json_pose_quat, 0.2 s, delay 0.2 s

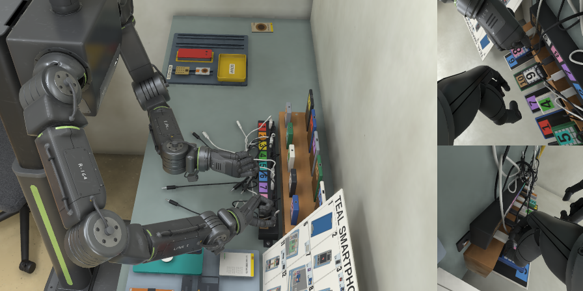R 558 -187 59, 94 6 -33, -6 100 1, 0, tips 14 35 90, 16 46 92, 5 38 53, -8 34 48, -18 34 44. L 490 -73 140, 79 60 -14, -62 77 -17, 13, tips 14 -22 90, 14 -57 91, 5 -36 62, -8 -34 56, -18 -33 50. Base. Camera 492 -991 1109, -7 70 -71, 99 11 0
{"right": {"position": [0.558, -0.187, 0.059], "rotation": [0.578, -0.023, 0.815, 0.020], "gripper": 0.000, "thumb": [0.014, 0.035, 0.090], "index": [0.016, 0.046, 0.092], "middle": [0.005, 0.038, 0.053], "ring": [-0.008, 0.034, 0.048], "little": [-0.018, 0.034, 0.044]}, "left": {"position": [0.490, -0.073, 0.140], "rotation": [0.638, -0.304, 0.690, 0.155], "gripper": 0.013, "thumb": [0.014, -0.022, 0.090], "index": [0.014, -0.057, 0.091], "middle": [0.005, -0.036, 0.062], "ring": [-0.008, -0.034, 0.056], "little": [-0.018, -0.033, 0.050]}, "base": [0.000, 0.000, 0.000]}

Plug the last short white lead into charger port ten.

{"right": {"position": [0.558, -0.188, 0.056], "rotation": [0.574, -0.024, 0.819, 0.017], "thumb": [0.020, 0.059, 0.068], "index": [0.023, 0.019, 0.068], "middle": [0.005, 0.037, 0.053], "ring": [-0.009, 0.035, 0.047], "little": [-0.018, 0.035, 0.043]}, "left": {"position": [0.491, -0.074, 0.139], "rotation": [0.638, -0.304, 0.690, 0.156], "thumb": [0.014, -0.021, 0.090], "index": [0.015, -0.058, 0.091], "middle": [0.005, -0.037, 0.062], "ring": [-0.009, -0.034, 0.056], "little": [-0.017, -0.033, 0.050]}}
